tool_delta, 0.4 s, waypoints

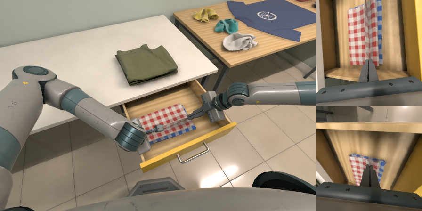R 165 627 366, -50 86 13, 25 28 -93, 2. L -67 631 270, 5 91 41, 44 35 -83, 2. Base. Head -7 55. Camera 1354, 0 82 57, 100 0 0

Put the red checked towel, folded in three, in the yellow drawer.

R504507501502504500499 L496508501503498500498 B500500500
